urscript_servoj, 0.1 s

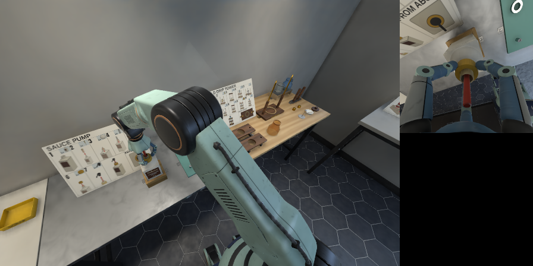R joints -32 42 76 -5 56 167, 499 313 195, -1 0 -100, -68 -74 1, 40, tips 0 -27 146, 25 14 146, -25 14 147. Torso joints 285. Base. Camera 47 186 795, 64 -21 -74, -31 -95 0
servoj([-0.5504, 0.7345, 1.3319, -0.0795, 0.9777, 2.9071])
rq_move(183)
set_thumb([0.000, -0.027, 0.146])
set_index([0.025, 0.014, 0.146])
set_middle([-0.025, 0.014, 0.147])
set_torso([0.285])
set_base([0.000, 0.000, 0.0000])

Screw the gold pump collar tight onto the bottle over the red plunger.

servoj([-0.5507, 0.7343, 1.3320, -0.0799, 0.9776, 2.8762])
rq_move(173)
set_thumb([0.000, -0.031, 0.146])
set_index([0.028, 0.016, 0.146])
set_middle([-0.028, 0.015, 0.147])
